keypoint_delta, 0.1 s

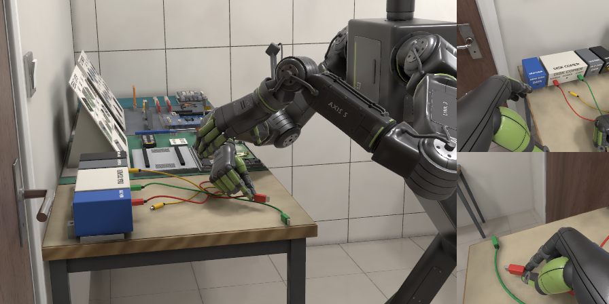R 41 480 1449, 58 76 -28, -43 0 -90, 0, tips 16 37 125, 16 53 126, 6 45 63, -10 43 55, -22 42 50. L -5 313 1279, -11 82 56, 98 0 19, 96, tips 15 12 123, 21 -106 124, 4 -106 125, -13 -107 122, -28 -104 102. Base. Camera 515, -1 25 97, 100 2 0

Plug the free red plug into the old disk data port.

R500498500500499500500499500t500513496i502489496m500500500r500500500l501500500 L500500500500500500500500500 B500500500
